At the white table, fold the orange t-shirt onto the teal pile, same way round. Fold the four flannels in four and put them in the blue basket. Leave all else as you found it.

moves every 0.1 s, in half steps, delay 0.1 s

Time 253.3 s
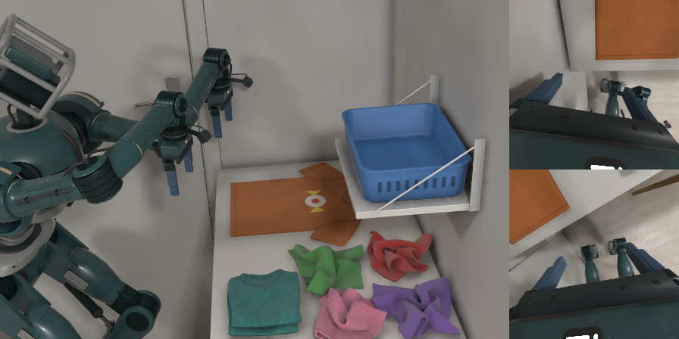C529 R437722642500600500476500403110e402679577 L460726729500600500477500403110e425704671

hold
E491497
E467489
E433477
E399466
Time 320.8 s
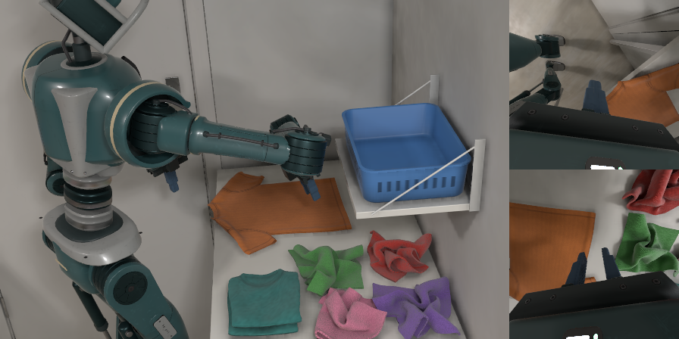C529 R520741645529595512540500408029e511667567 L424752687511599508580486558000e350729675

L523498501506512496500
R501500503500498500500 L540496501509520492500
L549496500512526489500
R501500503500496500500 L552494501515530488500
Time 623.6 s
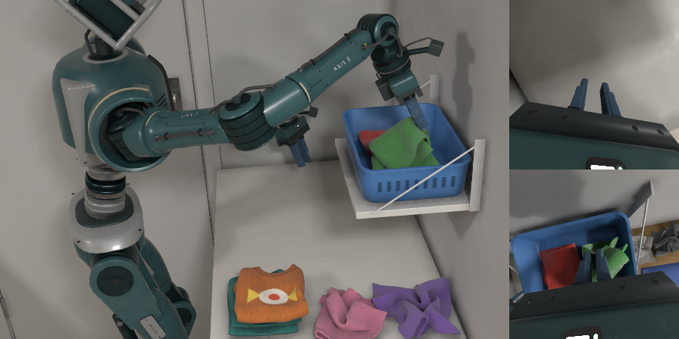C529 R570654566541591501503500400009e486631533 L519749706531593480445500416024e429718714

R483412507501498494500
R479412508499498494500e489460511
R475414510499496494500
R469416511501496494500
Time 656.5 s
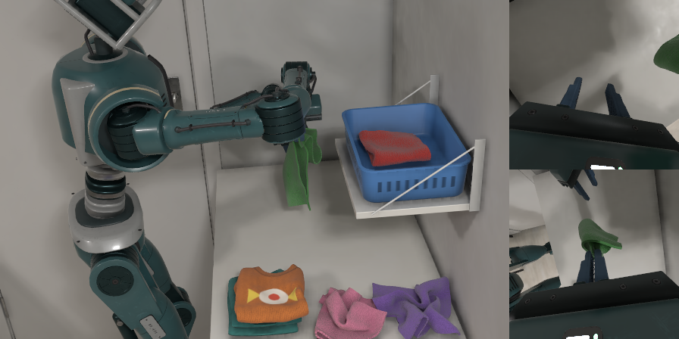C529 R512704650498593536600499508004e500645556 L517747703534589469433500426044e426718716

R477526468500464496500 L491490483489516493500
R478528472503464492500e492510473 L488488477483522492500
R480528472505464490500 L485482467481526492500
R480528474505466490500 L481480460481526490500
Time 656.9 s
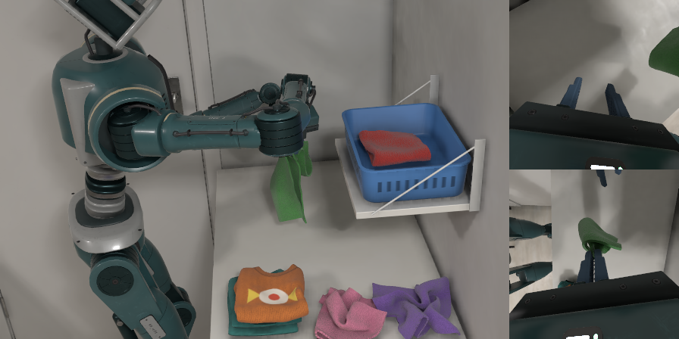C529 R507709644492593535594495534004e499648550 L515744699533584457424497435044e425719716

R480530474505466490500 L478474452481526490500
R480532474505466490500 L473472445481526492500
R480534474507466491500 L471468437481526492500
R480534476507466491500 L468466433479526490500
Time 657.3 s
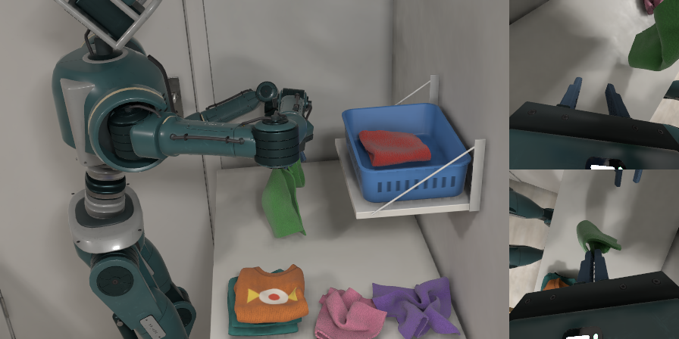C529 R503716638490593536582488556004e497652544 L510739689529575440413495451044e423721714

R482534476505466490500 L466462429481526490500
R482536478505466490500 L462460426481526492500e494512471
R484536481505466490500 L461460422481526492500
R484536481505466490500 L461460420481526492500
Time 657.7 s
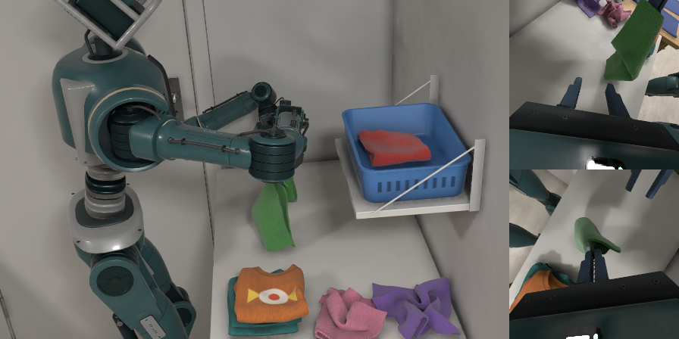C529 R499723634487592537565480573004e495657540 L503731674521564426405495469044e421723709

R483536482505468492500 L461460420481526492500
R485534485505470492500 L462460424483524492500
R489528487505476492500e495506492 L469466439487518493500
R493520491503482494500 L476476456490514495500e497504490
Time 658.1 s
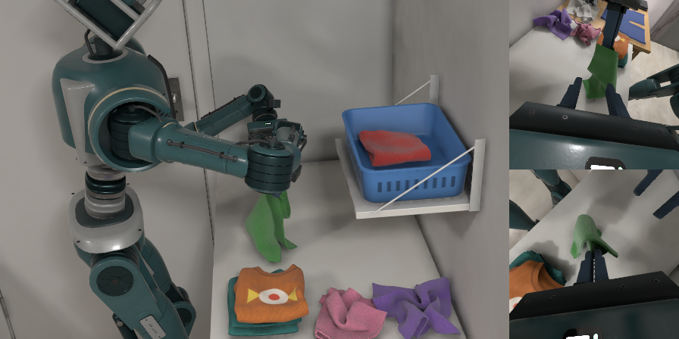C529 R495731630484591537544473586004e493660538 L494722656510552415401499488044e421725703

R496508498 L488488477494508497500e498500500
R498504500500496500500
L500500500
hold
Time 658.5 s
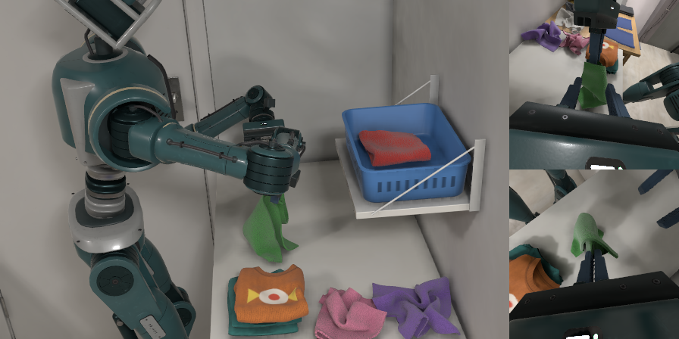C529 R495732629483591537540472587004e493660538 L493720653507550414400500491044e420725703

hold
hold
hold
hold
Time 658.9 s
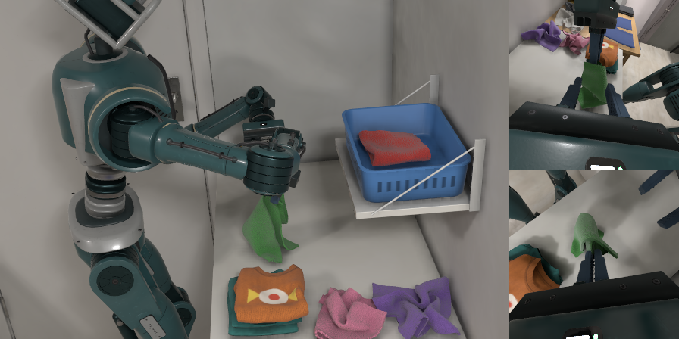C529 R495732629483591537540472587004e493660538 L493720654507550414400500491044e420725703

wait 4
R502500504 L505502514502496500500
R503502508498500498500 L511506531506492503500
R507506517494500497500 L518512552512486503500
R508510521492500497500 L522516566516482503500
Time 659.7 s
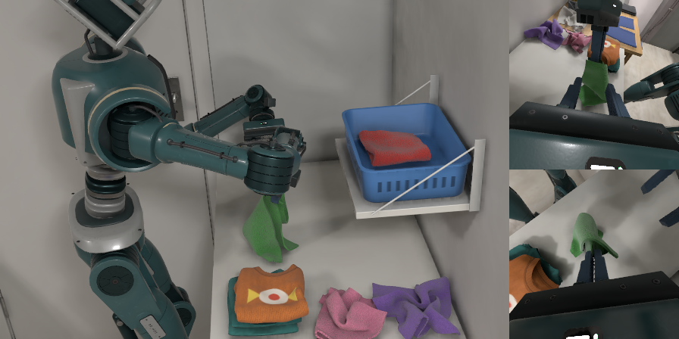C529 R495733630484592536540473587004e495660540 L494721658510552415401499488044e420724706

R510512525490500499500 L526518573518480504500
R510514525490500497500 L526520571518480506500
R512518527490500497500 L528522571518478506500
R511522531492500497500 L528524571518476506500
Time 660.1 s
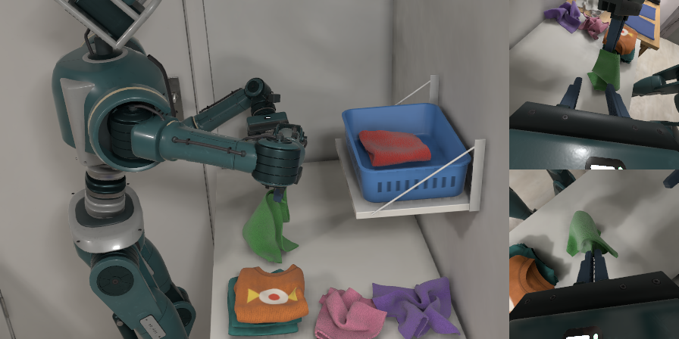C529 R497735635485594530540478589004e498661549 L499725672520563425404498473044e420722713

R511524533490502497500 L528526567520476504500
R513524535490502497500 L529528563522476506500
R515526535490502497500 L529528557519474508500e507494509
R515530535490502497500 L528526551517474510500
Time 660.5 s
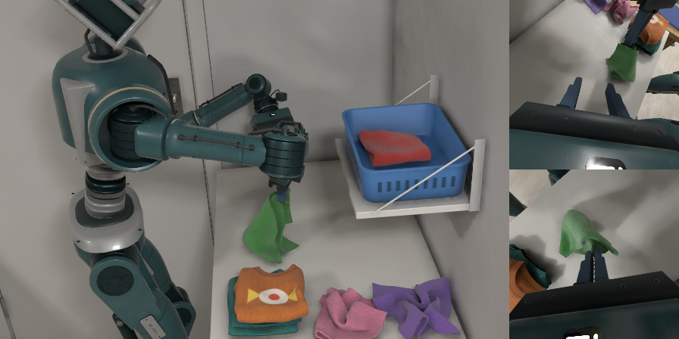C529 R500740643487596524540483590004e501663560 L505731686529573439410499457044e420720717

R515532535488502495500 L526528544515474511500
R515534537488502495500 L524528542515472511500
R515538539488502495500 L525530540515472511500
R517542540488504495500 L525530538515472511500
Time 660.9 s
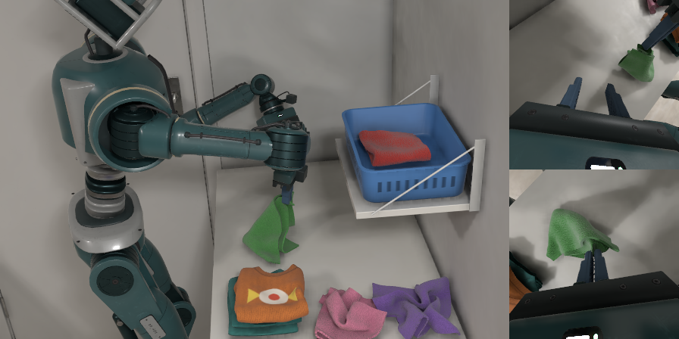C529 R503747650490598516541490590004e502667574 L511737696533582453420498440044e423719718

R516546542490504495500e496520574 L525532536513474511500
R516548544490504495500 L523532532513474511500
R516550544490502497500 L522534528515474513500
R516550542488502497500 L520532524515474511500
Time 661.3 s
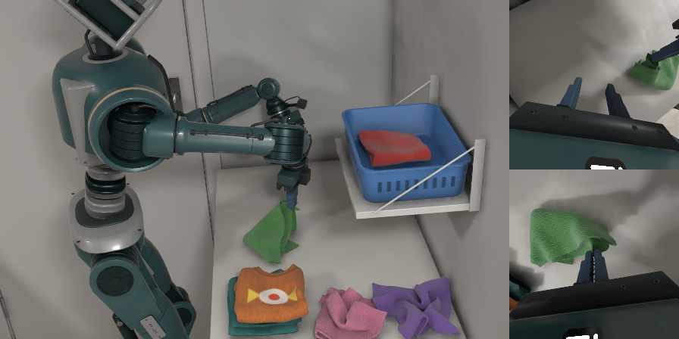C529 R507759660494600507543496590004e500672589 L516744704533589470435498424044e426718717

R515542535492502495500 L517526518511478509500
R510532527494502495500 L513520511507484507500
R505516512 L508510505
R502506504 L502504500502498500500
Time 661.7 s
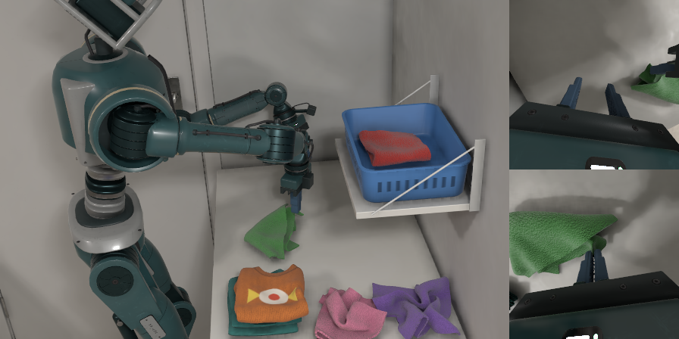C529 R509765666496600503544499590004e496677599 L519748706531592478445499417044e429717716

hold
hold
hold
hold
R500498498504502500500 L495500494500506500510
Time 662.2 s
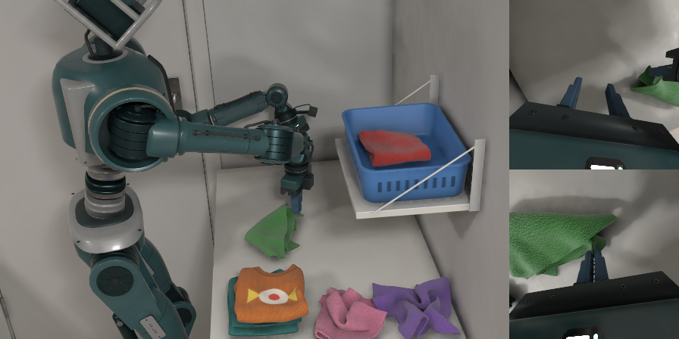C529 R509765666496600503544499590004e496677599 L519749706531593479445500417044e429717716

R502498498508504501500 L489500487500514500500
R502500498514506501500 L482502478498524500500
R502502498518506504500 L478502472498532498500
R502500496520508504500 L475504468498536498500
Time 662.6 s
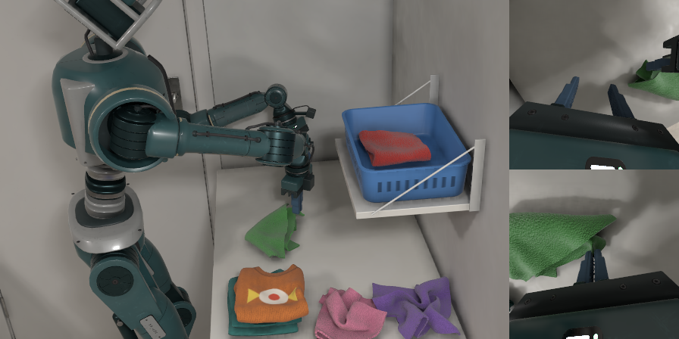C529 R509765666495599510547493588004e498678593 L516749703529592475435500424054e427717717

R502498496522508502500 L475506466498536500500
R502498496522508502500 L475508468498534500500
R502500498522506502500 L475508468498534500500
R504500498520506502500e501504464 L473508468498534500500
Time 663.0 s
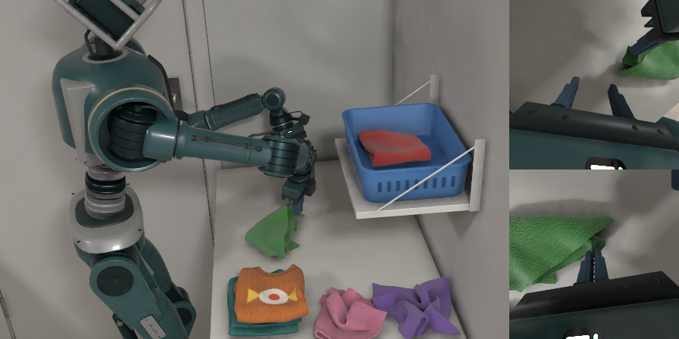C529 R510765665495597525552481583004e499680584 L511750696523592468418500443054e426718718

R504500496520508502500 L475508468498536498500
R504498496518508504500 L475512468498536498500
R502500496516508503500 L475514468498534500500
R502500496516506503500 L473516468498534502500
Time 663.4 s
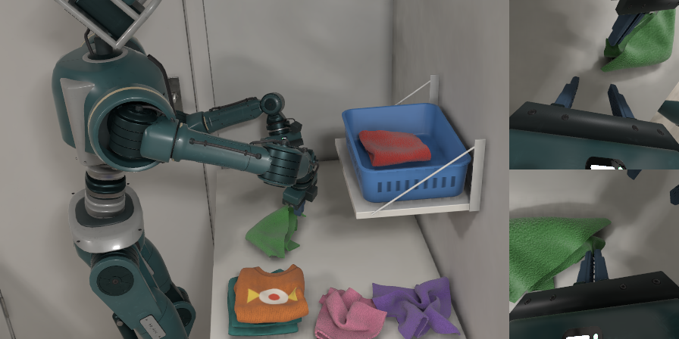C529 R511765664494592538556472578004e498681577 L506752689515591462406501465054e425718718

R502498496516506503500 L473520468498534500500
R504498496516506503500 L473522466498536500500
R504498496514508503500 L475522468498534500500
R504498498512506503500 L480518474498528500500
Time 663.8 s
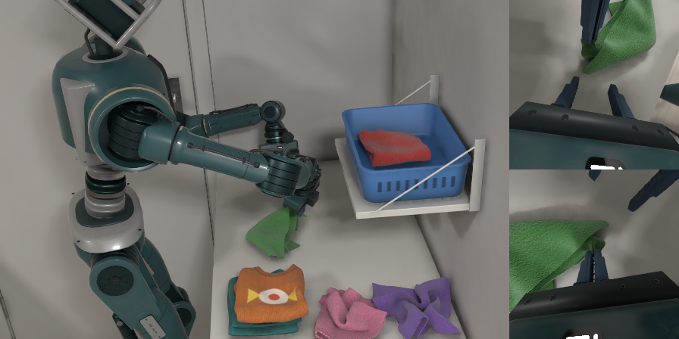C529 R511765663494588548561465571004e497683571 L500756682504591459400500490054e425718717

R502500498508504503500 L485516483498520500500
R500500498504502500500 L493508489
L496502496500504500500
R502500500
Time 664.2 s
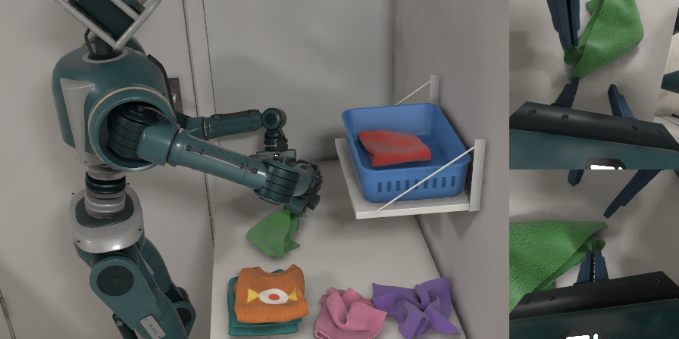C529 R511765663494585552563462568004e497684569 L498759679499591458400500502054e425718717

hold
hold
L502500500
L506502501
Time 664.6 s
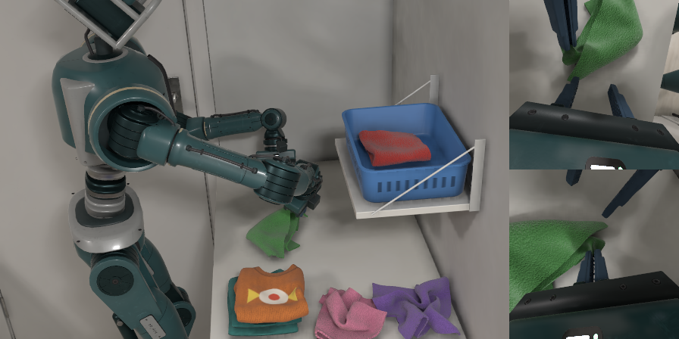C529 R512765663494585552563462568004e497684570 L498759679499591458400500503054e425718717

L510502499
L512502499498500502500
L512502499
L510504501
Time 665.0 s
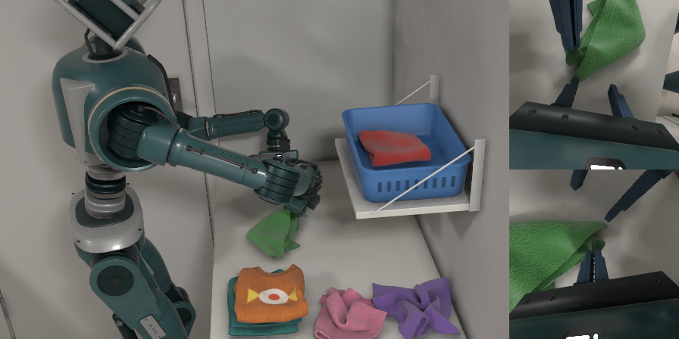C529 R512765663494585552563462568004e497684570 L500760679498590457400500503054e427718716

L510506499
L510506499498500500500
L510506499
L510506499
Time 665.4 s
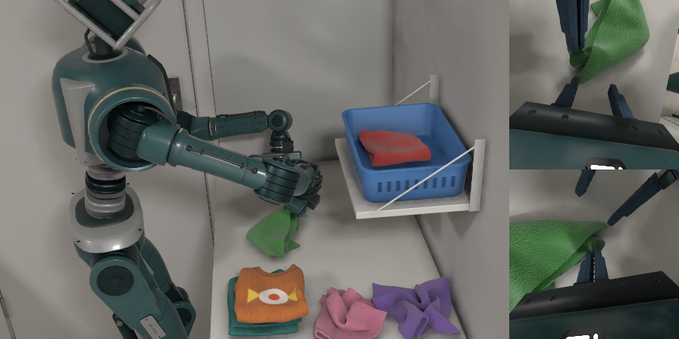C529 R512765663494585552563462568004e497684570 L502761679498590456400500503054e429717715

L510506499
L510506499498500500500
L508508499
L508508499
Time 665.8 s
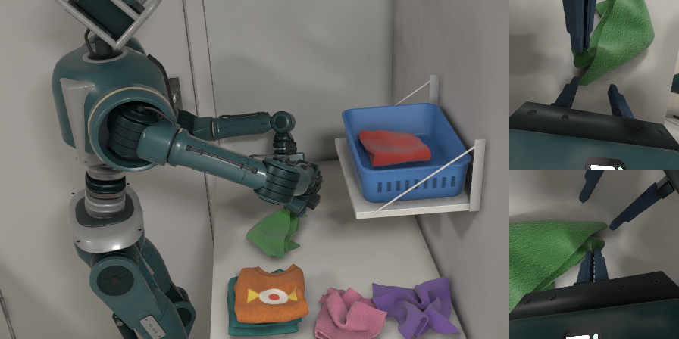C529 R512765663494585552563462568004e497684570 L504762678498589455400500503054e430717714

L506508497
L504508496
L502512496
L500512498
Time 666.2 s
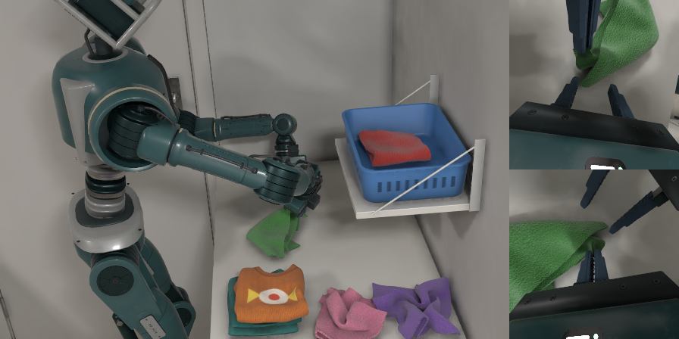C529 R512765663494585552563462568004e497684570 L505764678498589455400500503054e431717713

L500512496
L500512496
L500512496
L500510496
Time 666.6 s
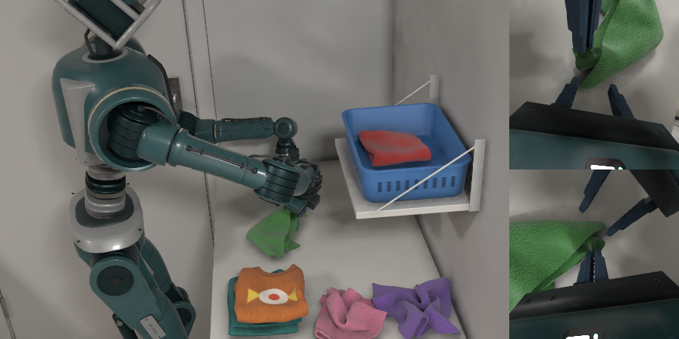C529 R512765663494585552563462568004e497684570 L505767677498589455400500503054e431717713

L500510496
L500512496
L500512496
L500512496
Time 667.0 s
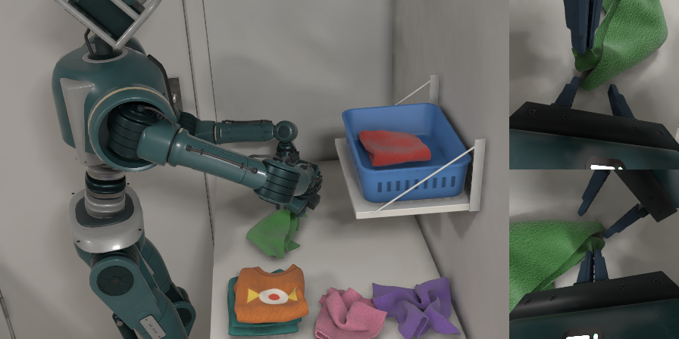C529 R512765663494585552563462568004e497684570 L505769676498589455400500503054e431717712

L500510496
L500508496
hold
L500502500
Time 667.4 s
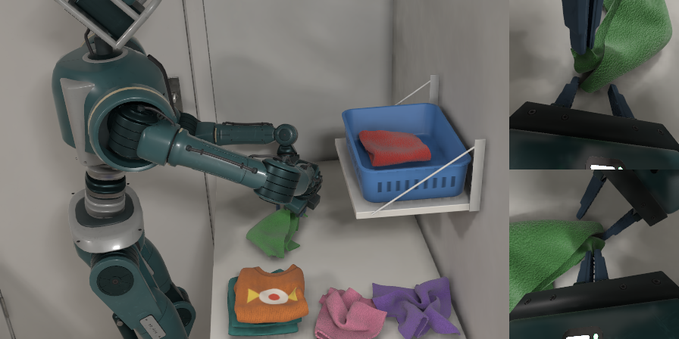C529 R512765663494585552563462568004e497684570 L505771675498589455400500503054e432717711

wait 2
L500500500498498500460
L500500500498498500460
L500500500500500500460
L500500500500500500490
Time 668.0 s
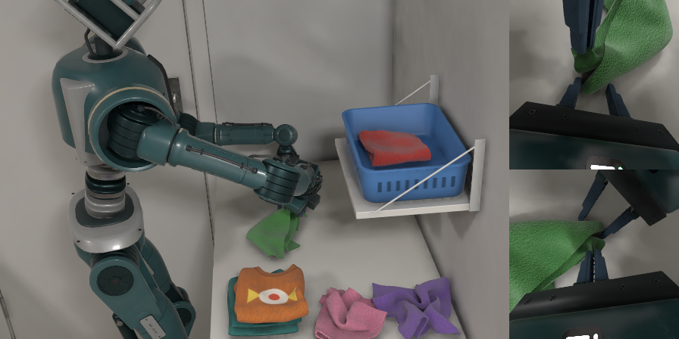C529 R512765663494585552563462568004e497684570 L505771676499589455400500502032e431718711

L500500500500500500490
L500500500500500500490
L500500500500500500490
L500500500500500500490
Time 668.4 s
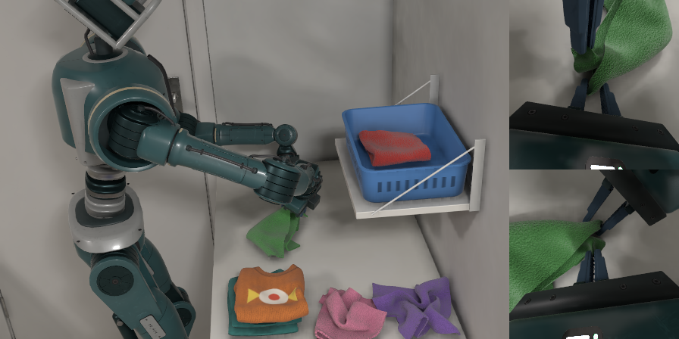C529 R512765663494585552563462568004e497684570 L505771676499589455400500502019e431718711

L500500500500500500491
L500500500500500500495
L500500500500500500495
hold
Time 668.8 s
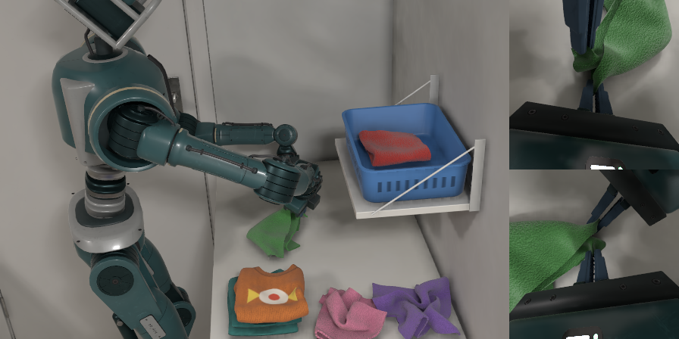C529 R512765663494585552563462568004e497684570 L505771676499589455400500502005e431718711

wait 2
R498498498 L500498500500500500490
R499496494500504502500 L500494502
R499494492 L500490502
R499492492498504502500 L500490502
R499492492498506502500 L500490502e498502496
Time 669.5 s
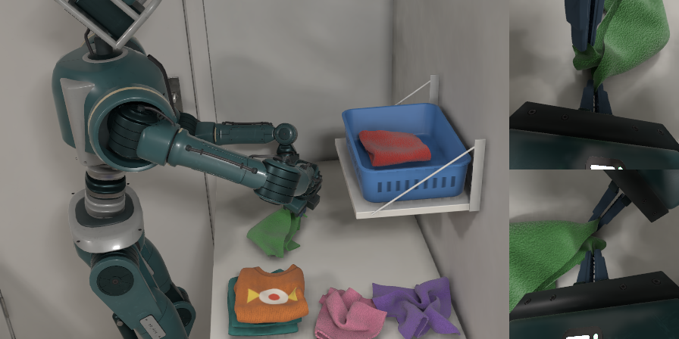C529 R511764662495585552565463567004e497683568 L505769676499589455400500502004e431717712

R499492490498506504500 L500488504498500500500e498502498
R499494490498504504500 L500490502
R499492490498504502500 L500490504
R499492492498506502500 L500490502
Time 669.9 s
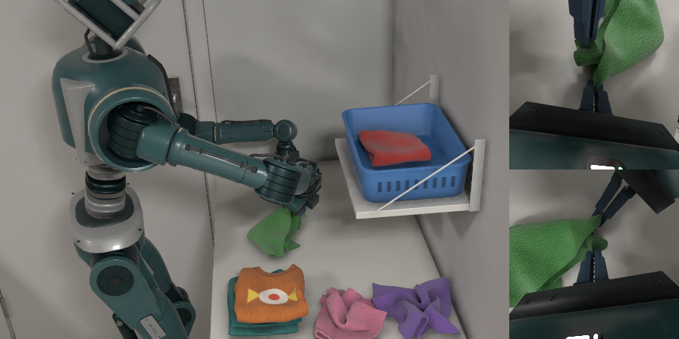C529 R511762660495586551567466565004e497682566 L505767676499589454400500502004e431718712

R499492490498506502500 L500488502
R499492490498506502500 L500488502498500500500
R499494490498504504500 L500490502
R499494492498504504500 L500490502
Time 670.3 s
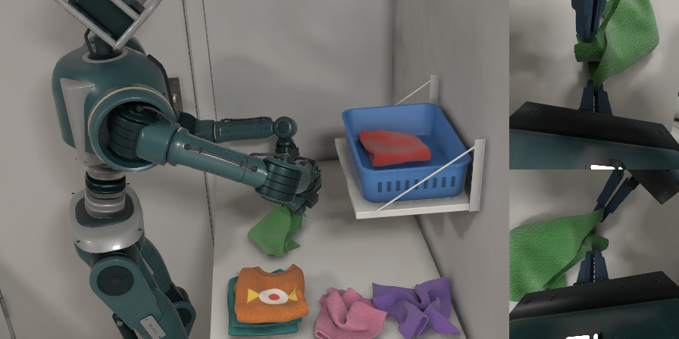C529 R511760658496587549571468563004e498681565 L505765677499588453400500502004e431717712

R499492492498506502500 L500490504
R499492490498506502500 L500488504
R499492490498504502500 L500488502498498500500
R499492490498504504500 L500488502
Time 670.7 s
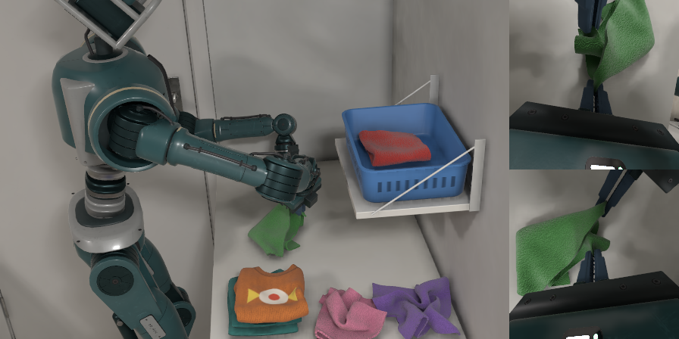C529 R511759656496588548573470561004e498679563 L505762677499588453400500502004e431717713

R499492490498506504500e504488496 L500490504
R499492492 L500490502
R499492492498504502500 L500490502
R499494490498506502500 L500490502
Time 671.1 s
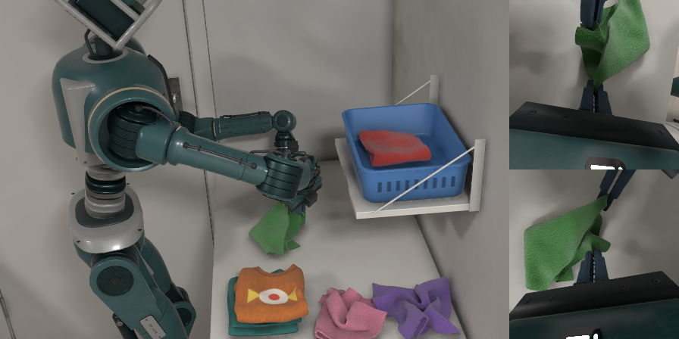C529 R510757654496588547576472559004e498677561 L505760678499588452400500502004e431717714

R499494490498506502500 L500490502498500500500
R499494490498506504500 L500490502
R499492490 L500488502
R499492492498504502500 L500488502
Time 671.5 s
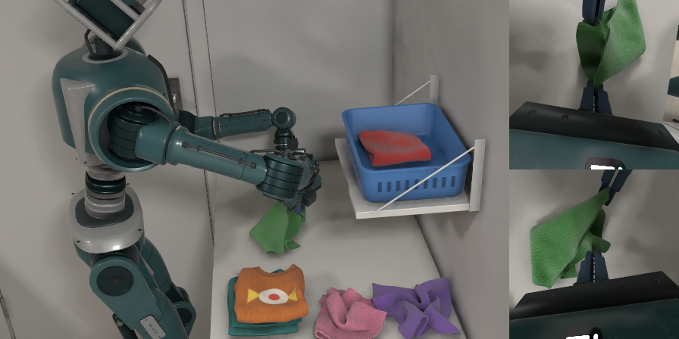C529 R510756652496589546579474556004e498676560 L505758678499588452400500502004e431717714

R499492492498506502500 L500488502
R497494490498506504500 L500490504
R499494490498504504500 L500490504498500500500
R499492490498504502500 L500490502
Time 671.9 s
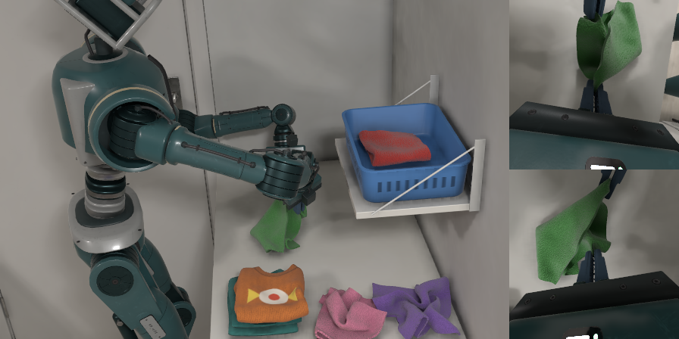C529 R510754650496590544581477554004e498675558 L505756679499587451400500502004e431716715

R499492492498506502500 L500490502
R499492490498506502500 L500488502
R499492490498504504500 L500488502
R499492490498504504500 L500490502
